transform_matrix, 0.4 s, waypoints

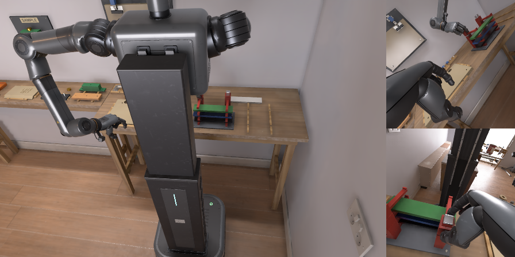R 396 -51 947, -5 -37 -93, -97 24 -4, 16, tips 17 21 124, 25 62 125, 6 45 63, -14 43 56. L 102 304 943, 30 -7 -95, -86 41 -30, 32, tips 17 -13 123, 26 -79 125, 6 -44 75, -13 -40 67. Base. Camera -735 -212 1772, 72 13 -68, 11 -99 -7
right matrix: -0.236 -0.970 -0.052 0.396 -0.897 0.238 -0.373 -0.051 0.375 -0.042 -0.926 0.947; gripper: 0.016; thumb: 0.017 0.021 0.124; index: 0.025 0.062 0.125; middle: 0.006 0.045 0.063; ring: -0.014 0.043 0.056
left matrix: -0.416 -0.859 0.298 0.102 -0.907 0.413 -0.075 0.304 -0.059 -0.301 -0.952 0.943; gripper: 0.032; thumb: 0.017 -0.013 0.123; index: 0.026 -0.079 0.125; middle: 0.006 -0.044 0.075; ring: -0.013 -0.040 0.067
base: 0.000 0.000 0.000

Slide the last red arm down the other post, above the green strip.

right matrix: -0.236 -0.970 -0.049 0.396 -0.897 0.237 -0.372 -0.051 0.373 -0.044 -0.927 0.940; gripper: 0.000; thumb: 0.019 0.037 0.120; index: 0.024 0.048 0.120; middle: 0.006 0.045 0.064; ring: -0.013 0.042 0.056
left matrix: -0.416 -0.859 0.298 0.102 -0.907 0.414 -0.075 0.304 -0.059 -0.301 -0.952 0.943; thumb: 0.017 -0.013 0.124; index: 0.027 -0.080 0.125; ring: -0.013 -0.040 0.066
